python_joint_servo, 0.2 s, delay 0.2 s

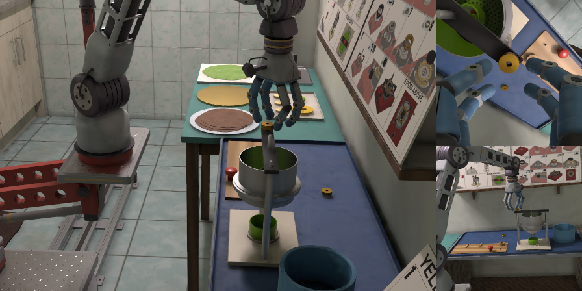R joints 36 22 83 0 75 -168, 779 -331 252, 1 0 -100, -67 74 0, 40, tips 19 -28 147, 18 28 147, -18 27 146, -18 -28 146. Torso joints 305. Camera 694 -1388 675, -3 91 -42, 100 4 2
arm.servo_j([0.620, 0.389, 1.447, 0.006, 1.302, -2.924])
arm.gripper.move(0.040)
arm.move_thumb(0.019, -0.028, 0.147)
arm.move_index(0.018, 0.028, 0.147)
arm.move_middle(-0.018, 0.027, 0.146)
arm.move_ring(-0.018, -0.028, 0.146)
torso.move(0.305)

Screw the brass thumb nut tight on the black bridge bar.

arm.servo_j([0.620, 0.396, 1.446, 0.002, 1.301, -2.918])
arm.gripper.move(0.034)
arm.move_thumb(0.019, -0.024, 0.147)
arm.move_index(0.018, 0.024, 0.146)
arm.move_middle(-0.018, 0.025, 0.146)
arm.move_ring(-0.018, -0.025, 0.146)
